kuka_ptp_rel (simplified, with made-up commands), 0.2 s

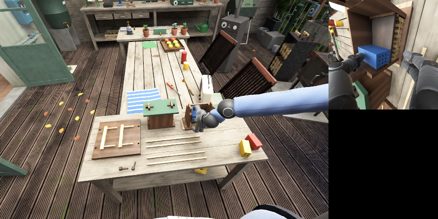R joints 81 58 -116 124 -29 -55 -51, 714 -287 121, 66 0 -75, -75 1 -66, 104, tips 0 -63 177, 15 64 178, -15 64 178. Torso joints 828. Base. Camera 135 -17 863, 68 -7 -73, -11 -99 0

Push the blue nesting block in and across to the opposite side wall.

PTP_REL {A1 0.50, A2 -0.59, A3 -0.16, A4 -1.27, A5 -0.03, A6 1.02, A7 0.11}
GRIP(106.1)
SET_thumb({thumb_x 0.0, thumb_y -2.0, thumb_z -1.1})
SET_torso({t1 1.0})
